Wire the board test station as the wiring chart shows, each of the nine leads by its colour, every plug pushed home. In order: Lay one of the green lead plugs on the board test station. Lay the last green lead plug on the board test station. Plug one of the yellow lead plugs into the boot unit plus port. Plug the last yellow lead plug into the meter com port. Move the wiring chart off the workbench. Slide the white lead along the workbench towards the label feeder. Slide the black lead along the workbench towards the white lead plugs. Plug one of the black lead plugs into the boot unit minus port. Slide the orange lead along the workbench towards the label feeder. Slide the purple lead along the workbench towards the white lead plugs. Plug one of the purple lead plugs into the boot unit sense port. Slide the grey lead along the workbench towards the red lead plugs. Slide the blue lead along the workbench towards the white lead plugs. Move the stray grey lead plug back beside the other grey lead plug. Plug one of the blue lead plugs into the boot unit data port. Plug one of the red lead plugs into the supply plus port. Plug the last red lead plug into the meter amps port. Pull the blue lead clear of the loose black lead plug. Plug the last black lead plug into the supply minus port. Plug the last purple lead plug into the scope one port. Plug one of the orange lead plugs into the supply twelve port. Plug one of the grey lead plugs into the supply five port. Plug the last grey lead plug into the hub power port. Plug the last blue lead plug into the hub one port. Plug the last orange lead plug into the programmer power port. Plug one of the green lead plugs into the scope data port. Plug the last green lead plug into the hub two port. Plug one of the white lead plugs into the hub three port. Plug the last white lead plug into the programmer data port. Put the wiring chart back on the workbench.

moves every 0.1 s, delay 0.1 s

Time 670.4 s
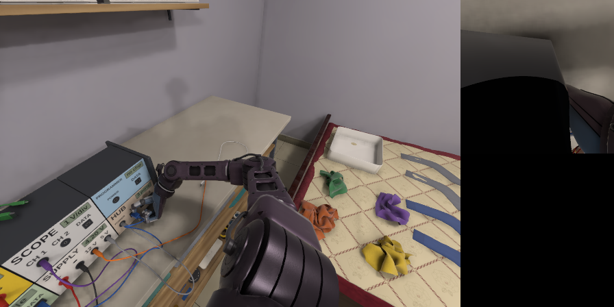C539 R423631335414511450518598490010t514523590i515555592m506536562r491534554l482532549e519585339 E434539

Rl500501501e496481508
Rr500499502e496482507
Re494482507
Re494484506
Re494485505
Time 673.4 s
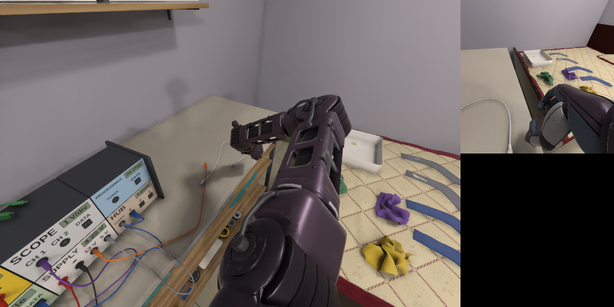C539 R522622405478584549597512523010t515523590i515555592m506536562r492533556l482533550e548546336 E434539

R528499520503506490500
R512500508502503495500
hold
hold
hold
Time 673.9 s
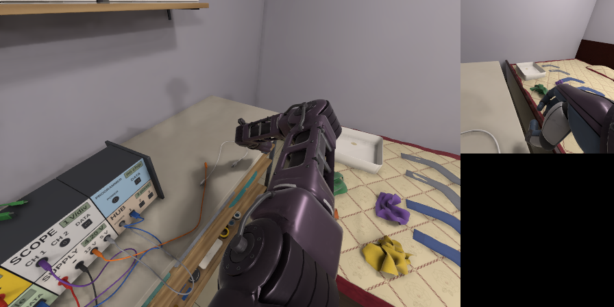C539 R532621413491584554599500516010t515523590i515555592m506536562r492533556l482533550e545550338 E434539

hold
hold
R499500500
hold
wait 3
B504506501
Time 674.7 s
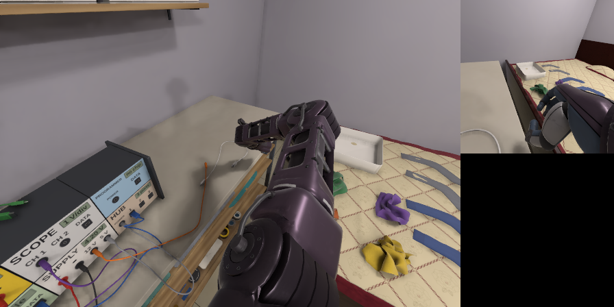C539 R531621413491584554599500516010t515523590i515555592m506536562r492533556l482533550e544550338 E434539

B513517504
B522529507
B530539509
B533544510
R499500499 B534545510
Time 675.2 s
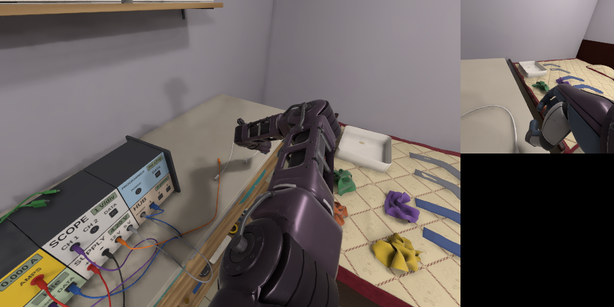C539 R531621412491584554599500516010t515523590i515555592m506536562r492533556l482533550e545550338 E434539

B532542509
B527535507
B518524505
B508511503
hold
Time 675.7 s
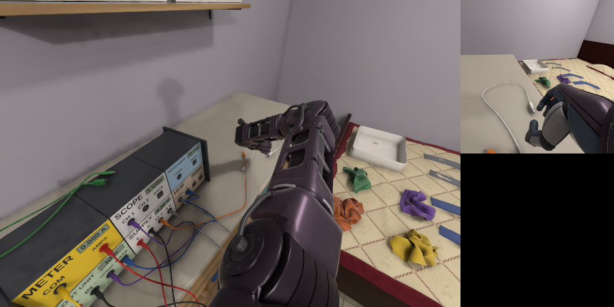C539 R532621413491584554599500516010t515523590i515555592m506536562r492533556l482533550e547550339 E434539

hold
hold
hold
hold
hold
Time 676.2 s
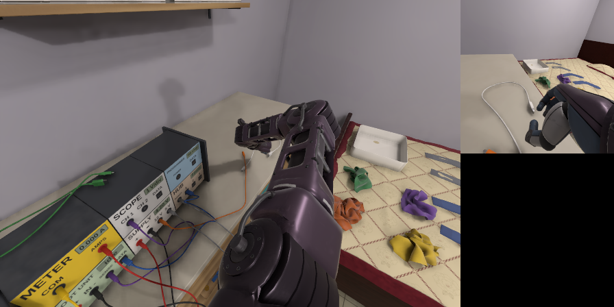C539 R531621413491584554599500516010t515523590i515555592m506536562r492533556l482533550e545550338 E434539

hold
hold
hold
R483499506
R468501513
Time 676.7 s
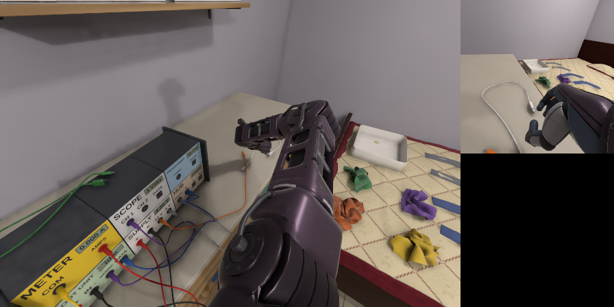C539 R531621413491584554599500516010t515523590i515555592m506536562r492533556l482533550e544550338 E434539

R462509515
R468519512
R481526507
R492527502
R499518499
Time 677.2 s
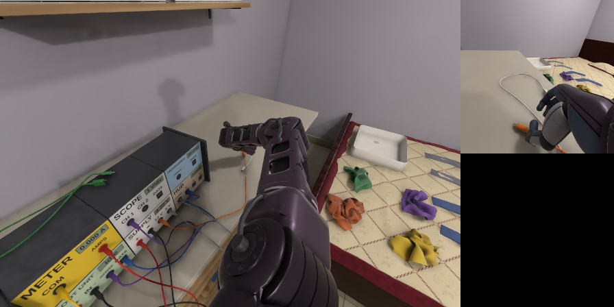C539 R517631419491584553599500516010t515523590i515555592m506536562r492533556l482533550e532563342 E434539

hold
hold
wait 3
R500498500
hold
R500498499
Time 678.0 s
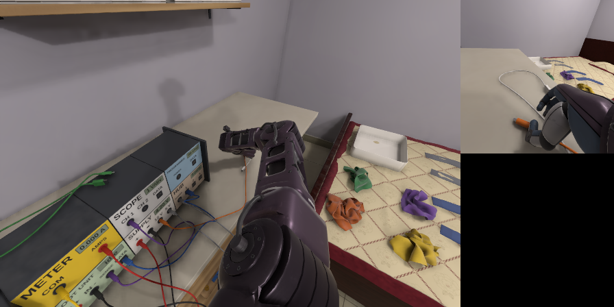C539 R518632419491584554599500516010t515523590i515555592m506536562r492533556l482533550e531564342 E434539

hold
hold
hold
R498506506500501500500
R497513511500502500500
R497517511500502500500
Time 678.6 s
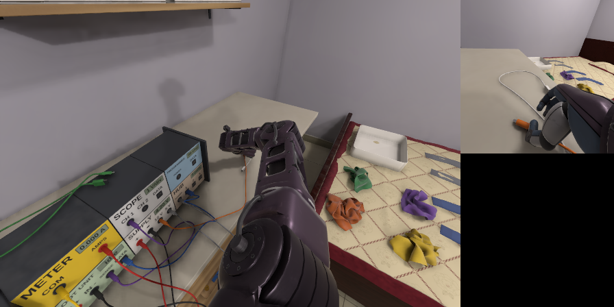C539 R517634421491584554599500515010t515523590i515555592m506536562r492533556l482533550e528567343 E434539

R498516505
R499513501501501500500
R500510499
R500506499
hold
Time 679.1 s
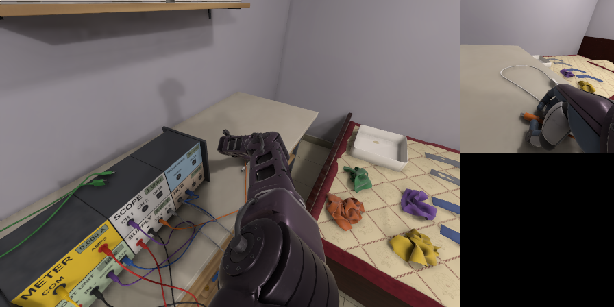C539 R517640423492584554599500514010t515523590i515555592m506536562r492533556l482533550e524572342 E434539

hold
hold
Rt500505500i500495500
hold
Ri500495500
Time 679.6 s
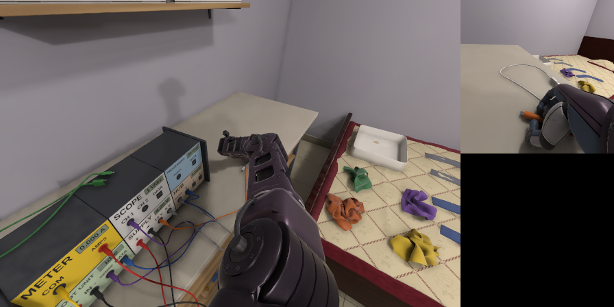C539 R517641423492584554599500514009t515524590i515555592m506536562r492533556l482533550e523573342 E434539

Ri501495500
Ri501495500
Rt500501500i501495500
Rt500498500i500499500
Rt501504498i501495497r500501499l500500499
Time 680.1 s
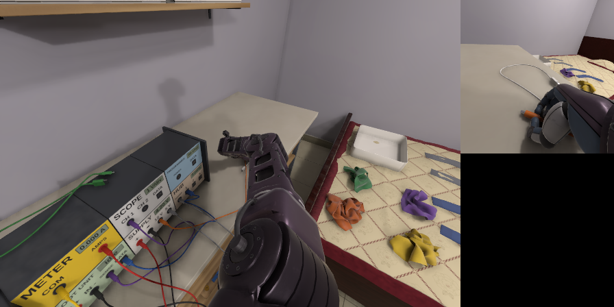C539 R517641423492584554599500514001t514528591i516547592m506536562r492533556l482533550e523573342 E434539

Rt501506497i501494496m500500498r500500498l500500498
Ri501495498r500500498
Ri500494497m500500497r500500497l500500498
Ri501494497m500500497l501500498
Rt500508497i501493496r500500498
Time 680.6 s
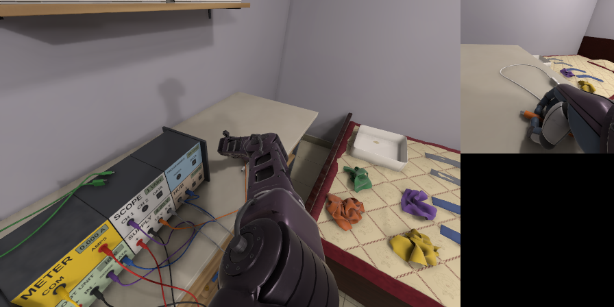C539 R517641423492584554599500514001t515528590i515547592m506537559r492534553l482533548e523573342 E434539

Ri502492496m500500497r500500498l501501498
Rt501509496i502491495r500500498
hold
Rt501510495i500490494m500500498r500500498l500500498
hold
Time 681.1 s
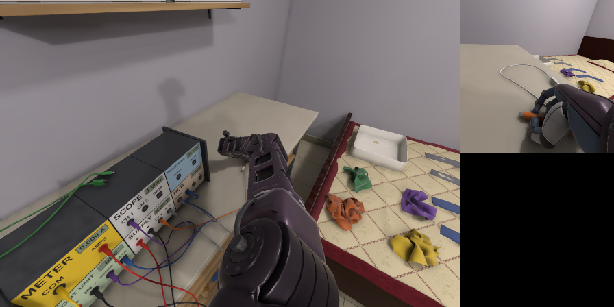C539 R517641423492584554599500514001t515528591i520546592m506537556r492534550l482534545e523573342 E434539

hold
Rt501511495m500501498r500501499l500501499
hold
R499493497499499502500r500501499
R496477493499497507500t502514493i503488492
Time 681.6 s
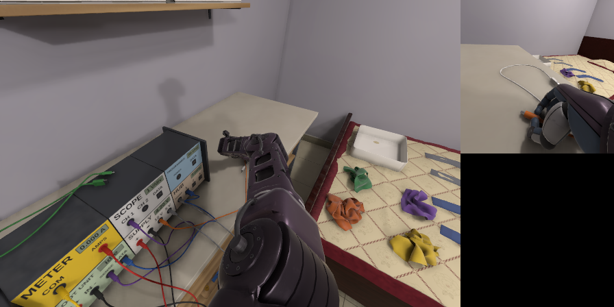C539 R517641423492584554599500514002t514528591i515546593m506537553r492534548l482535543e523573342 E434539

R493464485498494514500t502512494i503489493r499501499
R487463473497490522500t502514493i503488492
R481470463495488528500t502516491i503486490
R477475458492486531500t503517490i504484489r500501499
R476478456490484531500t503518489i504484488e536461480
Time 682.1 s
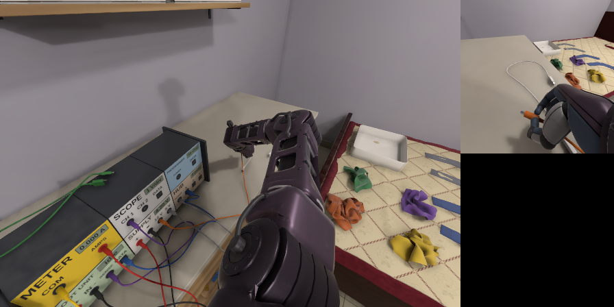C539 R511628414464580549593527525001t514528591i515546593m506538553r491535547l482535543e540554340 E434539

R475479455489482529500t503519488i504483487e531468479
R475480454489482527500e527477480
R474480454490481523500t502520487i504482486e521483483
R473480454492481518500t502521487
R473481454494481512500
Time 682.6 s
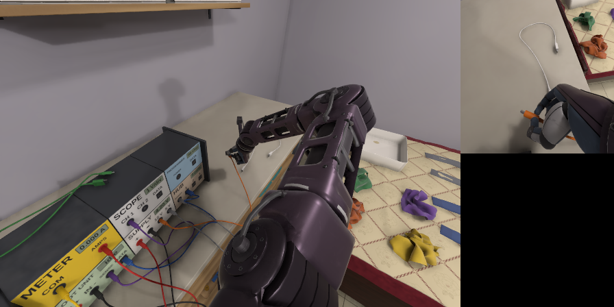C539 R496616389419557517558571539001t515528591i516546592m506538553r491536547l482535543e556538329 E434539

R472481453496480508500
R471481452500480503500
R470482452503481499500
R469483451506483496500
R468484452508484496500e499496499
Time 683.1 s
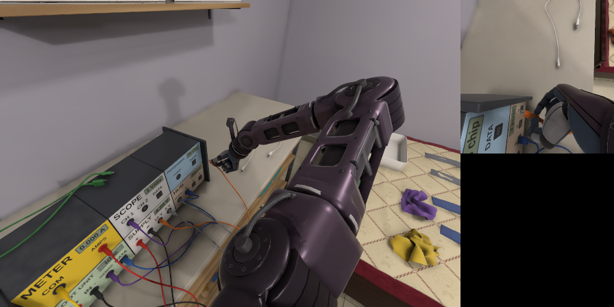C539 R483607366415551489539575553001t515528592i516546593m506538553r491536547l482535543e559532325 E434539

R467487454510486495500t502517489i503484489
R468494463509488496500t502515491i503486491
R473508480506492497500t501511494i502490494l500500499
R480515494503496499500
R490512500
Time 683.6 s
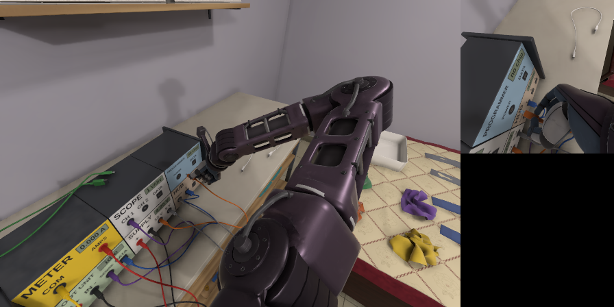C539 R469605349422559481532564570001t515528591i515546593m506538553r491536547l482535543e555537330 E434539

hold
R500500499
hold
R499500500
hold
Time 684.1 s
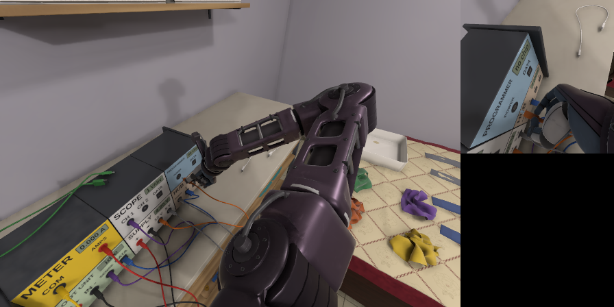C539 R468607349421559481531564570001t515528591i515546593m506538553r491536547l482535542e554538331 E434539

R498501500
R495503503
R493504504
R494503503
hold
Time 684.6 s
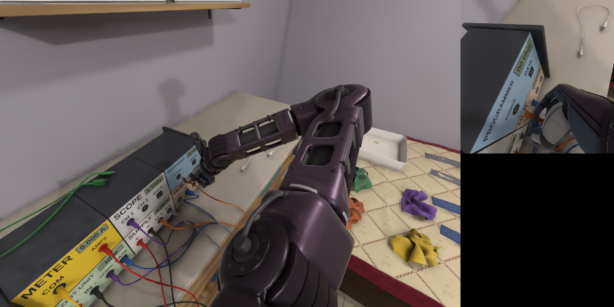C539 R466608351422559481531564570001t515528591i515546593m506538553r491536547l482535542e553540332 E434539

hold
hold
R500498499
R500497500
hold
hold
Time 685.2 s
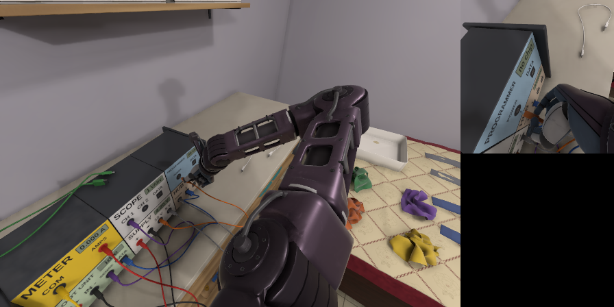C539 R466608351422559481531564570001t515528591i515546593m506538553r491536547l482535542e553540332 E434539

R499499499
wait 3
R498500499
R497500500
R496500501
R496500501
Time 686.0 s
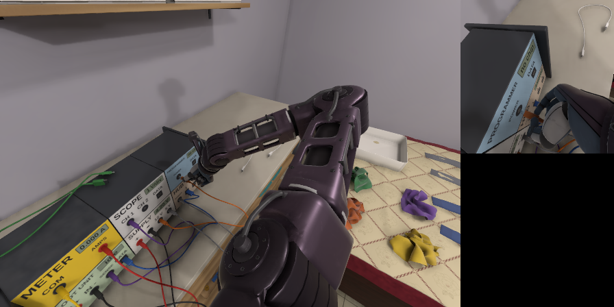C539 R465608351421559481531564570001t515528591i515546593m506538553r491536547l482535542e552540332 E434539

R496500501
R496499500500500499500
R496499500499501498500t500511494l500500501
R496499500499502498500t500513493i502488493
Rt501515492i503487491
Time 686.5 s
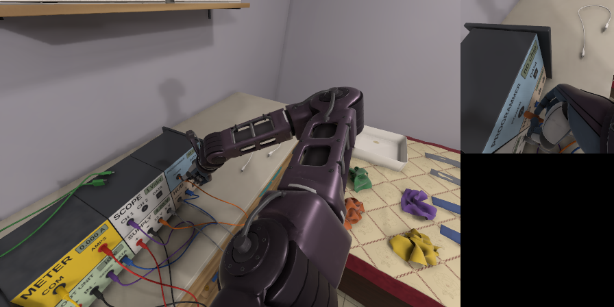C539 R464608352422560481533564569001t514528591i515546593m506538553r491536547l481535542e551541333 E434539

Rt502516490i503485489
Rt503518489i503483487
Rt503519488i504482486
R497499500499500499500t503520487i504481485
R495499501498502497500
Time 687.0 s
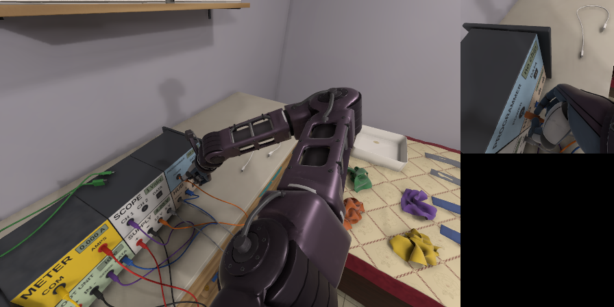C539 R464608352422561482534564569001t513528591i516547593m506538553r491536547l481535543e551541334 E434539

R493499501497504495500t504520487
R493499501498505495500
R493499501498505496500
R493499501498505497500
R492499501498504498500
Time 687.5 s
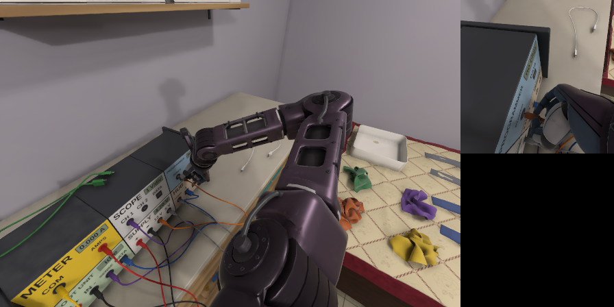C539 R463607353426566485544564563001t512529591i516547593m506538553r491536547l481535543e547544336 E434539

hold
R493500501500501499500
R494500501
hold
hold
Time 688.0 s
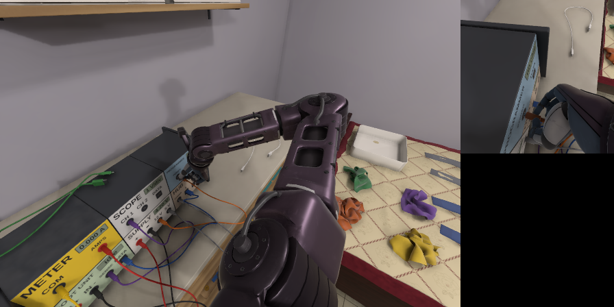C539 R462607353427567486547564561001t512529591i516547593m506538553r491536547l481535543e546545337 E434539

R493500502
R491500503500501500500
R490500504
hold
R492499503
R492499502t507519489i505479484
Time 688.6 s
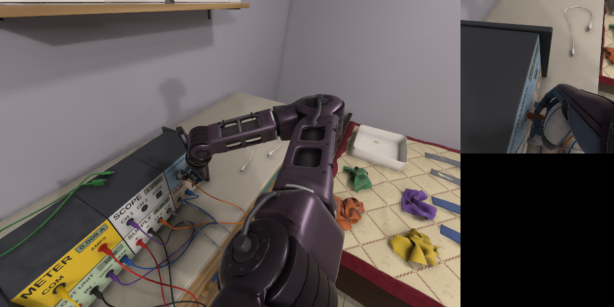C539 R461608353427567487547564561000t510530590i515547594m506538553r491536547l481535543e545546337 E434539

hold
R493499502
hold
R493499502
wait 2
R496499500t507517490i505481486m500500501r500500501
